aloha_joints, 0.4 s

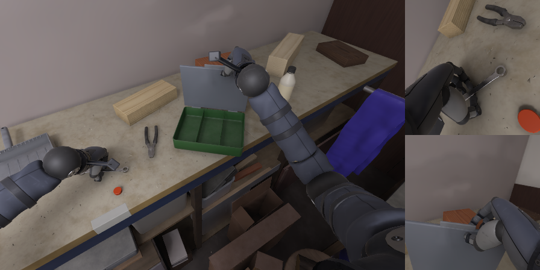R joints 35 30 -16 106 -2 -67 67, 686 -311 1082, 70 12 -71, 61 -61 50, 2, tips 15 32 124, 16 55 125, 6 44 68, -10 41 61, -21 40 55. L joints 56 37 -72 94 -146 62 -140, 602 147 842, 4 11 -99, -95 32 0, 6, tips 18 -31 106, 18 -60 107, 6 -44 74, -10 -40 66, -21 -39 60. Torso joints 699. Camera 126 -28 1417, 65 -24 -72, -34 -94 0
[0.972, 0.650, -1.254, 1.647, -2.541, 1.083, -2.443, 0.06, 0.018, -0.031, 0.106, 0.018, -0.060, 0.107, 0.006, -0.044, 0.074, -0.010, -0.040, 0.066, -0.021, -0.039, 0.060, 0.608, 0.529, -0.273, 1.850, -0.028, -1.171, 1.176, 0.03, 0.015, 0.032, 0.124, 0.016, 0.055, 0.125, 0.006, 0.044, 0.068, -0.010, 0.041, 0.061, -0.021, 0.040, 0.055, 0.699]

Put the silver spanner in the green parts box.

[0.971, 0.650, -1.256, 1.645, -2.539, 1.082, -2.445, 0.00, 0.018, -0.035, 0.106, 0.018, -0.055, 0.108, 0.006, -0.044, 0.074, -0.010, -0.040, 0.066, -0.021, -0.039, 0.060, 0.609, 0.528, -0.274, 1.848, -0.028, -1.171, 1.176, 0.00, 0.015, 0.036, 0.123, 0.016, 0.053, 0.125, 0.006, 0.044, 0.069, -0.010, 0.041, 0.061, -0.021, 0.040, 0.055, 0.699]
